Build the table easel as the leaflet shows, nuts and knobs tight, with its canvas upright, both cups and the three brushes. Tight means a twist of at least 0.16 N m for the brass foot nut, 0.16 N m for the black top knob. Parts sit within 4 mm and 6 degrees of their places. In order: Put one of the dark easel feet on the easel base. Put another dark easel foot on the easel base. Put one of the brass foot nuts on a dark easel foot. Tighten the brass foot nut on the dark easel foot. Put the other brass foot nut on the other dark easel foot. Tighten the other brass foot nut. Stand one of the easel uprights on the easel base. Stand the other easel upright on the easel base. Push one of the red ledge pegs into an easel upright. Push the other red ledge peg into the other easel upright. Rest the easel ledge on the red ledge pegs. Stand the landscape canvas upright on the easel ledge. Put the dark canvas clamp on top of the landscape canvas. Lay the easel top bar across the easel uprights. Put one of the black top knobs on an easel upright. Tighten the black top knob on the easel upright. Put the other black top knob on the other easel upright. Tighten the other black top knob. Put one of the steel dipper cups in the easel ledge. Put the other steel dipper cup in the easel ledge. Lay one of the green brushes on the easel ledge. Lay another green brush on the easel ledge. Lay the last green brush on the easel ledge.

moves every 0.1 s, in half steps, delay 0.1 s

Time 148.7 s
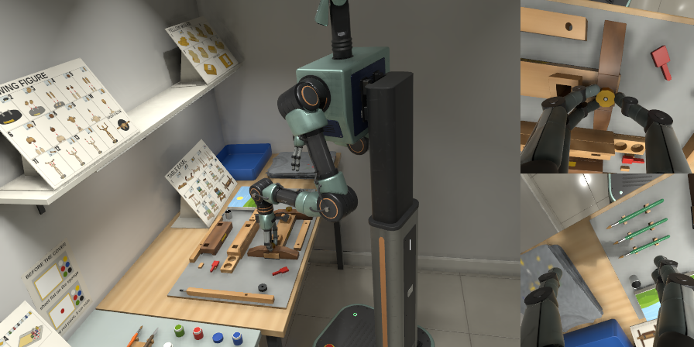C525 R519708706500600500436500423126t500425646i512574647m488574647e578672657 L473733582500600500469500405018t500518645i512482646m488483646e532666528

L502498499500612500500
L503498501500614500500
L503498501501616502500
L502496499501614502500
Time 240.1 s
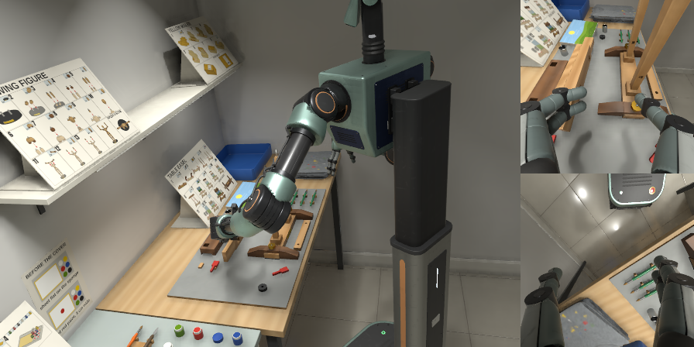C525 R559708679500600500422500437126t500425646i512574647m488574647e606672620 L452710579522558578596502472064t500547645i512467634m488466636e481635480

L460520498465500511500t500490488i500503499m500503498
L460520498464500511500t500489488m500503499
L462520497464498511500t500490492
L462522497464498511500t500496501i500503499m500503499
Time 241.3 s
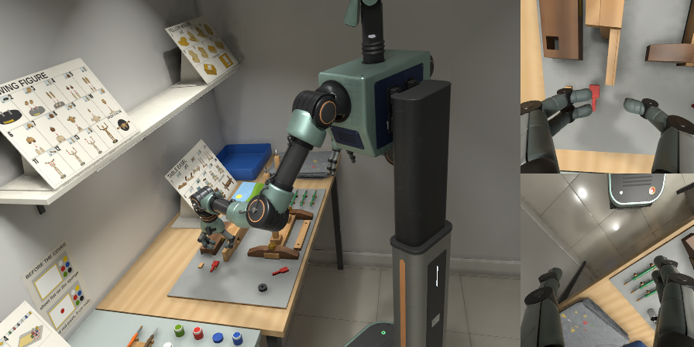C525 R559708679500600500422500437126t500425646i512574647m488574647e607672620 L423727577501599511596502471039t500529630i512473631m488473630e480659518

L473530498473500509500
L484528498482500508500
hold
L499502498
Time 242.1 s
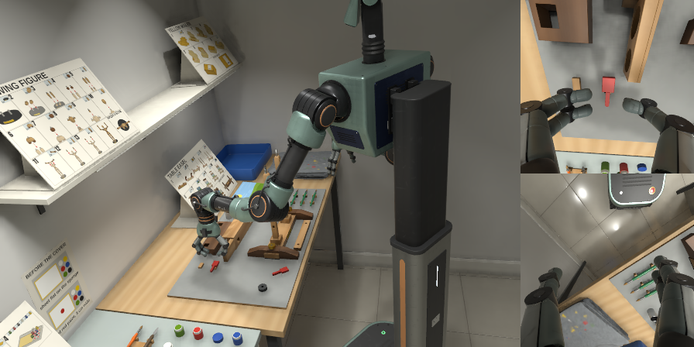C525 R559708679500600500422500437126t500425646i512574647m488574647e607672620 L418733576495600494596503471038t500528630i512473631m488473630e480661529

hold
hold
hold
L504516500
L505536502499502498500
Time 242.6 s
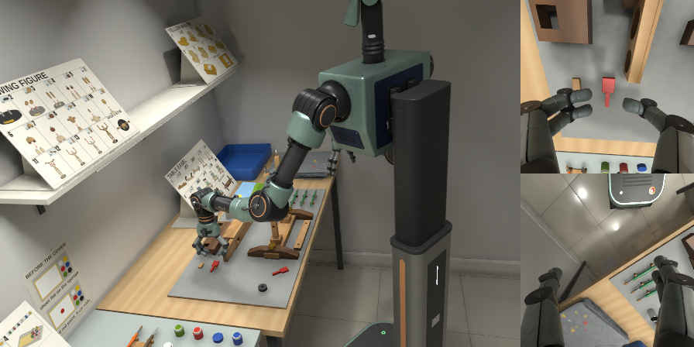C525 R559708679500600500422500437126t500425646i512574647m488574647e607672620 L418733576495600494596503471038t500528630i512473631m488473630e480661529

L504546505
L502544504
L503536501
L502524499
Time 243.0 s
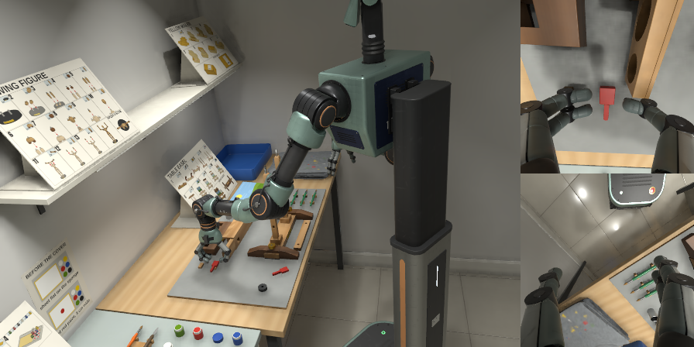C525 R559708679500600500422500437126t500425646i512574647m488574647e607672620 L418742577497600494595501470038t500528630i512473631m488473630e481662534

L503512497
hold
hold
hold
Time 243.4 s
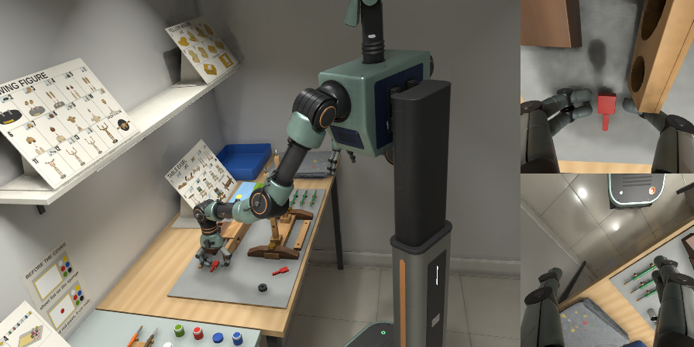C525 R559708679500600500422500437126t500425646i512574647m488574647e607672620 L418745577496600494595502470038t500528630i512473631m488473630e481662535

Lt500496500i500504500m500504500
Lt500495500i500505500m500505500
Li500505500m500505500
Lt500497500i500505500m500505500
Lt500498500i500505500m500505500
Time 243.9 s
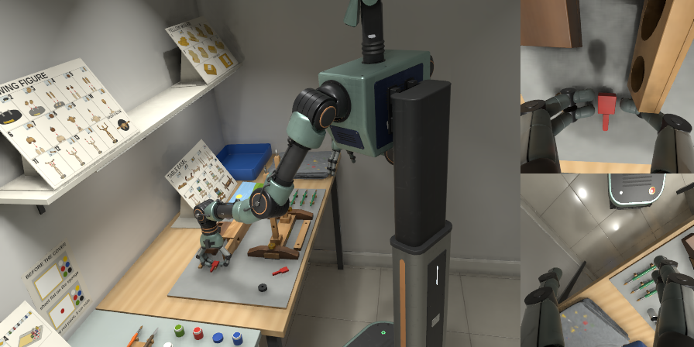C525 R559708679500600500422500437126t500425646i512574647m488574647e607672620 L418745577496600494595502470030t500524630i512477631m488477630e481662535

Lt500498500i500505500m500505500
Lt500497500i500505500m500505500
Lt500496500i500505500m500505500
Lt500496500i500505500m500505500
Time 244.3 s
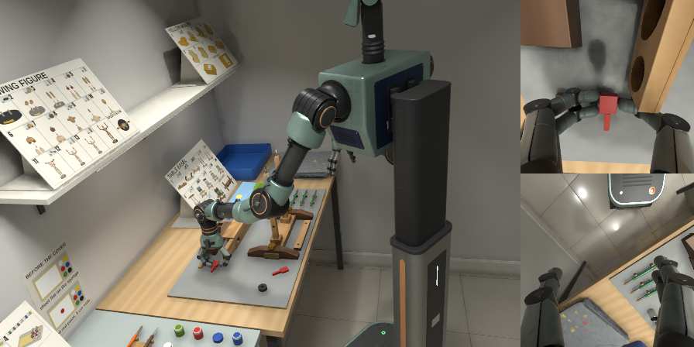C525 R559708679500600500422500437126t500425646i512574647m488574647e607672620 L418745577496600494595502470022t500522630i512483631m488483630e481662535

Lt500500499i500501500m500501500
Lt500498498i500501499m500501499
Lt500496497i500503498m500503498
hold
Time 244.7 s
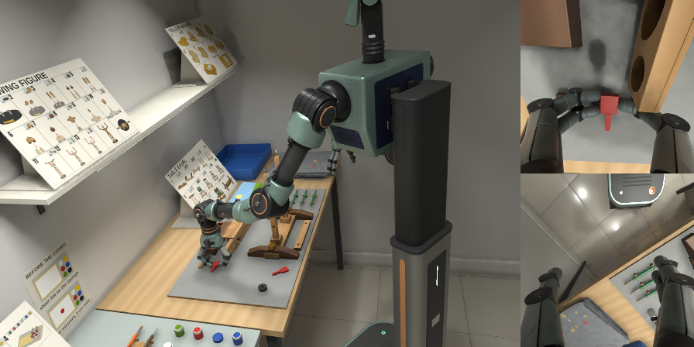C525 R559708679500600500422500437126t500425646i512574647m488574647e607672620 L418745577496600494595502470019t500521630i512484631m488484631e481662535

Lt500495498i500505498m500504498
hold
hold
L502488499
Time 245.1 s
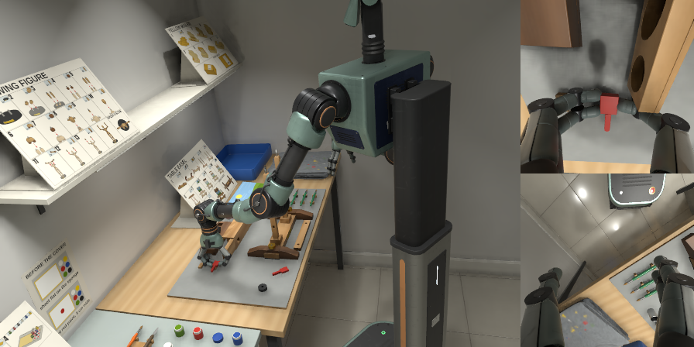C525 R559708679500600500422500437126t500425646i512574647m488574647e607672620 L418745577496600494595502470018t500520629i512485631m488485630e481662535

L500478500
L500460500503498501500
L504444498502500499500
L517430488500514500500
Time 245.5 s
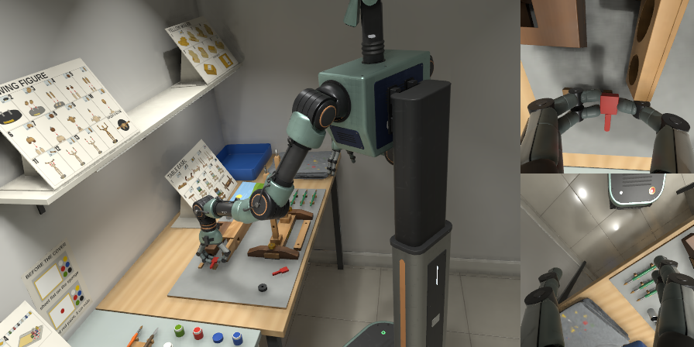C525 R559708679500600500422500437126t500425646i512574647m488574647e607672620 L418738577496600495596502470018t500520629i512485631m488485630e481661531

L533428479499526498500
L545434472499534498500
L548442470500538496500
L548452475500538496500
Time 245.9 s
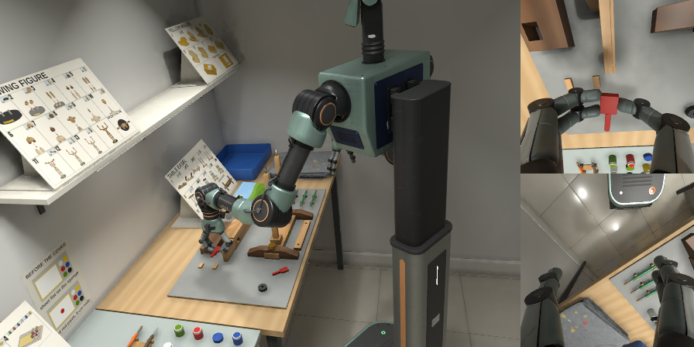C525 R559708679500600500422500437126t500425646i512574647m488574647e607672620 L425726573496600495588502453018t500520629i512485630m488485630e482661520

L548456479498538496500
L550458485499538498500
L550460489499538498500
L550464494500538496500
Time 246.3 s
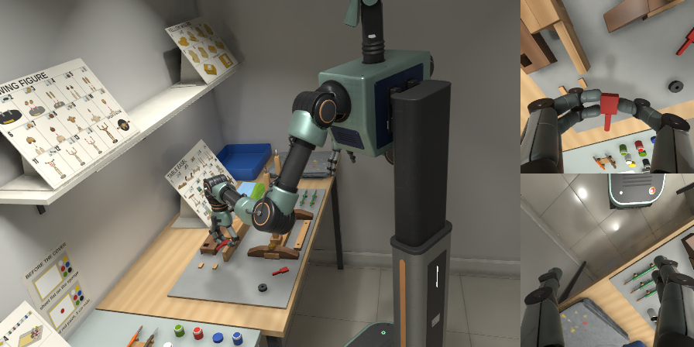C525 R559708679500600500422500437126t500425646i512574647m488574647e607672620 L436716569496600496569500428018t500520629i512485630m488485630e484657506

L550466500500538496500
L552470504499538498500
L551472506499538498500
L553476508499538498500
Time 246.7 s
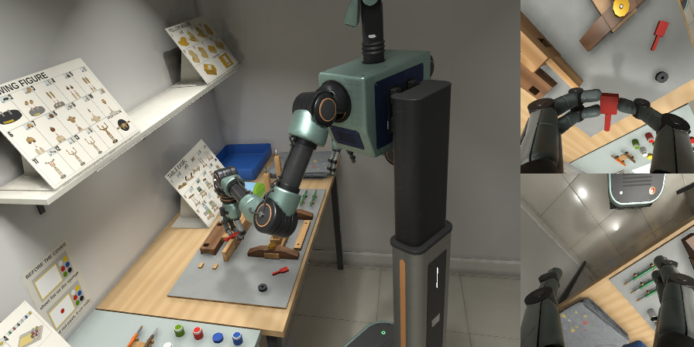C525 R559708679500600500422500437126t500425646i512574647m488574647e607672620 L445710569496600497549499413018t500520629i512485630m488485630e485656502

L551478506501538497500
L548484501501538497500
L543488499501538497500
L541494495499538498500
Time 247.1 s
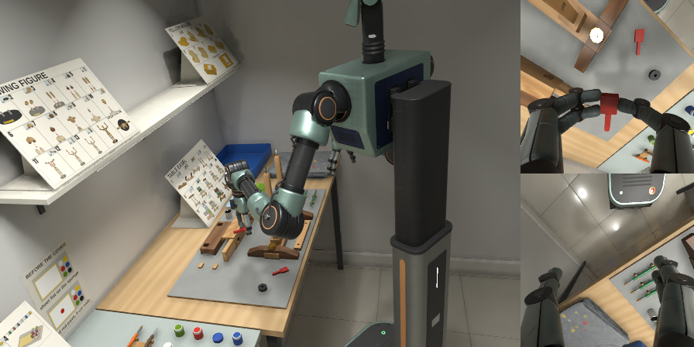C525 R559708679500600500422500437126t500425646i512574647m488574647e607672620 L455707570497600498523499403018t500520629i512485630m488485630e489658500

L540496492499538498500
L538500486499538498500
L535504485501538497500
L532510484501538497500
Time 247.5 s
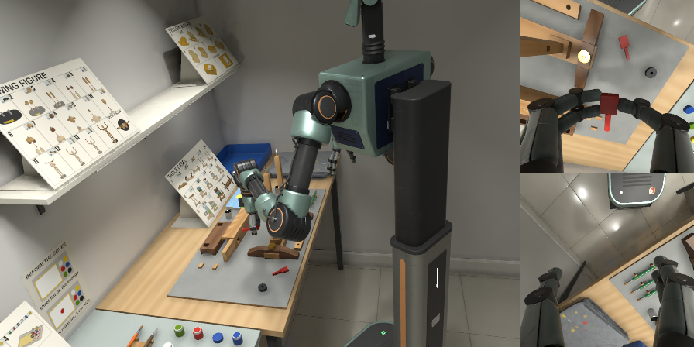C525 R559708679500600500422500437126t500425646i512574647m488574647e607672620 L463706569498600498495498400018t500520629i512485630m488485630e494658497

L527510486501538497500
L522510490502538499500
L517510495502538499500
L516512497500538500500
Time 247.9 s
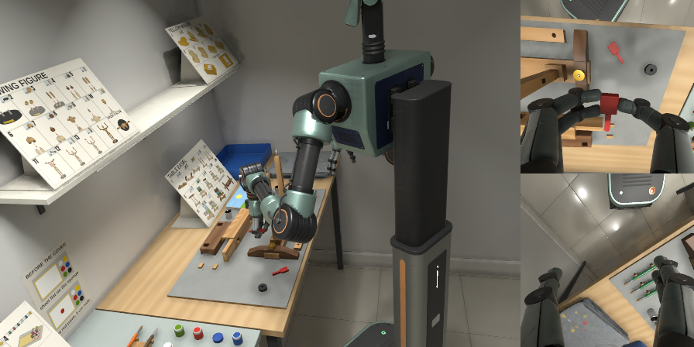C525 R559708679500600500422500437126t500425646i512574647m488574647e606672620 L468709566499600500467500406018t500520629i512485630m488485630e497657493

L513512501500538500500
L512510502502538499500
L508510503503538501500
L507510506503538501500
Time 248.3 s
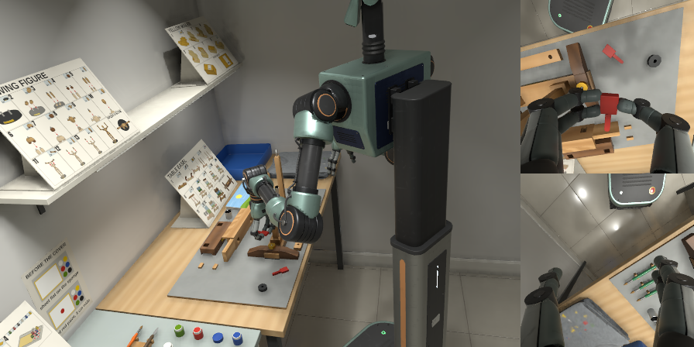C525 R559708679500600500422500437126t500425646i512574647m488574647e606672620 L470712567499600501440500420018t500520629i512485630m488485630e502659493

L507510506502538499500
L505510507502538499500
L506512508503538501500
L504512509503538501500
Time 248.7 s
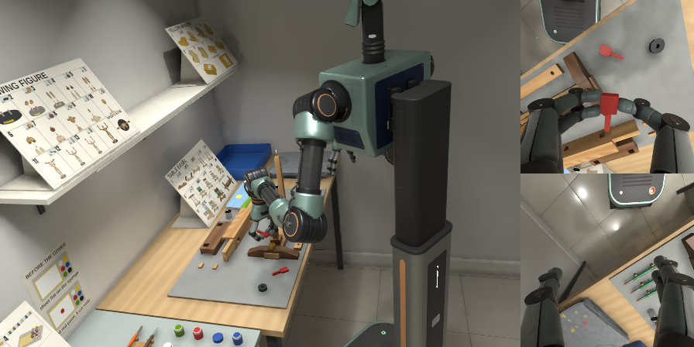C525 R559708679500600500422500437126t500425646i512574647m488574647e606672620 L471715568500600503420502440018t500520629i512485630m488485630e505661495

L504510509503538501500
L502510510503538501500
L502510510503538501500t500496500i500505498m500505498
L500510511501538502500
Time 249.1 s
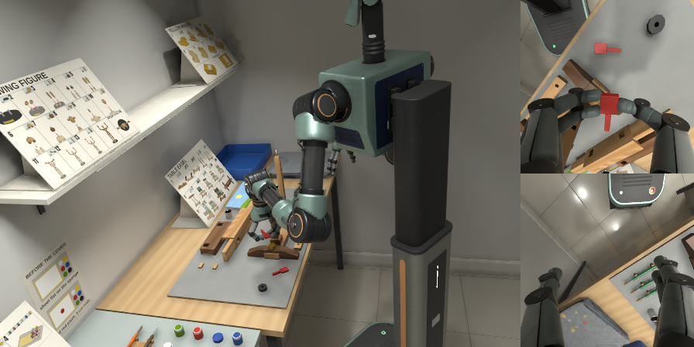C525 R559708679500600500422500437126t500425646i512574647m488574647e606672620 L472717570500600505408502462018t500520629i512485630m488485630e507662497

L501510513501538502500
L502510510502536499500
L502510510502538499500
L500510511503538501500
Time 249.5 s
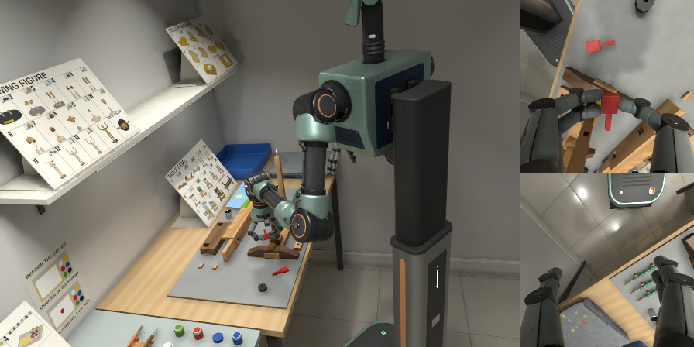C525 R559708679500600500422500437126t500425646i512574647m488574647e606672620 L471720573502600505400502492018t500521631i512486630m488486630e510665501

L501510513503538501500t500494497i500503498m500503498
L504510514503538501500
L504510514503536501500
L502506510501522502500
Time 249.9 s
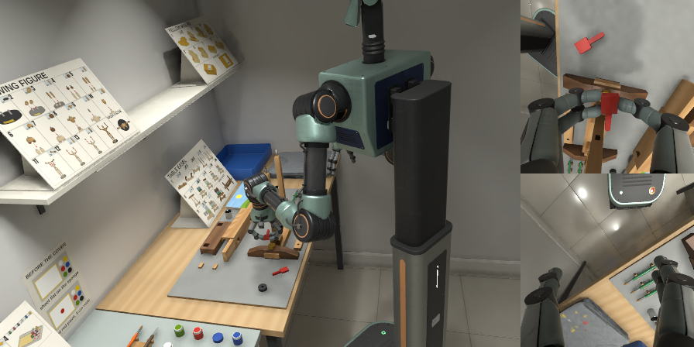C525 R559708679500600500422500437126t500425646i512574647m488574647e606672620 L472722576503600506401502517018t500520630i512486630m488486630e511666504

L502500504500508500500
hold
hold
hold
